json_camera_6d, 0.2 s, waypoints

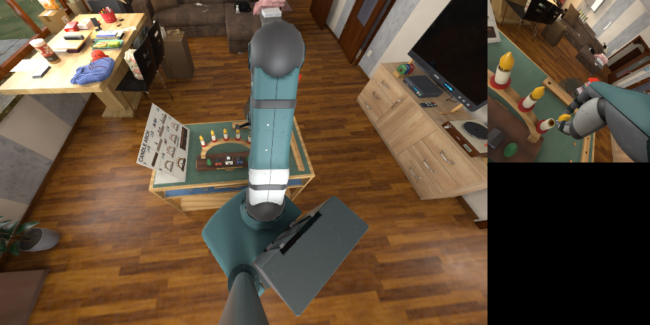R 41 -174 884, 4 51 86, -6 -86 51, 4, tips 15 33 124, 16 59 125, 7 45 63. Base. Camera 1709, 0 -50 -87
{"arm": {"position": [0.041, -0.174, 0.884], "rotation": [-0.997, 0.071, 0.002, -0.060, -0.856, 0.514], "gripper": 0.004, "thumb": [0.015, 0.033, 0.124], "index": [0.016, 0.059, 0.125], "middle": [0.007, 0.045, 0.063]}, "base": [0.000, 0.000, 0.000]}

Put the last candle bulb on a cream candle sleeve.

{"arm": {"position": [0.035, -0.168, 0.892], "rotation": [-0.997, 0.081, -0.002, -0.071, -0.855, 0.513], "gripper": 0.000, "thumb": [0.017, 0.048, 0.119], "index": [0.019, 0.044, 0.120], "middle": [0.007, 0.045, 0.063]}, "base": [0.000, 0.000, 0.000]}
